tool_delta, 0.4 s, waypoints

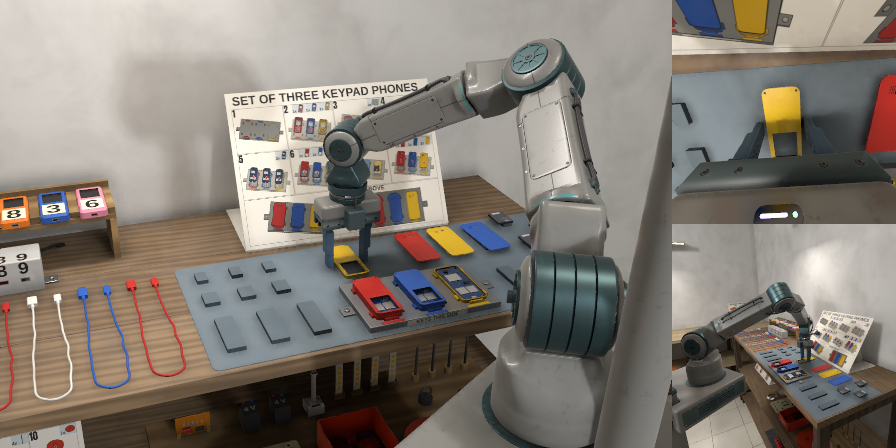R 31 702 1279, 1 100 1, 93 -1 38, 57. Base. Camera 716, 1 44 90, 100 -2 0

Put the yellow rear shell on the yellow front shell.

R500500500500500500489 B500500500
